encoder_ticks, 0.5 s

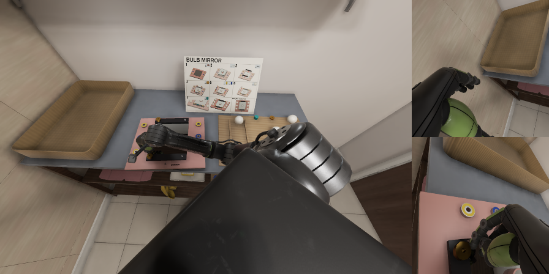R joints 23 17 -37 105 9 -79 29, 491 -82 43, 2 -1 -100, 98 21 2, 0, tips 15 62 112, 24 45 120, 4 42 118, -10 42 56, -22 41 51. L joints 114 62 -73 111 86 -97 48, 442 274 450, 0 0 -100, -100 0 0, 96, tips 15 12 123, 21 -106 124, 4 -106 125, -13 -107 122, -28 -104 102. Torso joints 461. Base. Head -44 55. Camera 75 -49 619, 41 -40 -82, -69 -72 0
2309,2239,1629,3245,2154,1150,2373,0,15,62,112,24,45,120,4,42,118,-10,42,56,-22,41,51,3349,2754,1213,3312,3032,943,2594,96,15,12,123,21,-106,124,4,-106,125,-13,-107,122,-28,-104,102,461,0,0,2048,1547,2675

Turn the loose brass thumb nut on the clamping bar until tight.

2309,2239,1629,3246,2155,1149,2373,46,12,15,125,27,78,125,6,75,125,-10,41,65,-21,39,57,3349,2754,1213,3312,3031,943,2594,96,15,12,123,21,-106,124,4,-106,125,-13,-107,122,-28,-104,102,461,0,0,2048,1549,2674
